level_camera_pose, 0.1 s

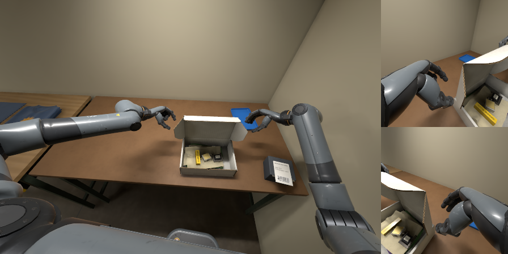R 303 511 459, -56 83 -6, -21 -7 97, 43, tips 16 17 124, 26 76 125, 6 77 124, -15 77 121. L -103 515 479, 55 82 -12, -30 6 -95, 26, tips 17 -17 124, 26 -75 125, 6 -44 75, -13 -40 67. Base. Head 9 49. Camera 745, 0 75 66, 100 0 0
R576628365444583494479493597043t500500500i500500500m500500500r500500500 L474629370555582488470506405026t500500500i500500500m500500500r500500500 B500500500 E500500

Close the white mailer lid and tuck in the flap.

R573628365444583493478494597042 L477628370555583487470505405026r500500499
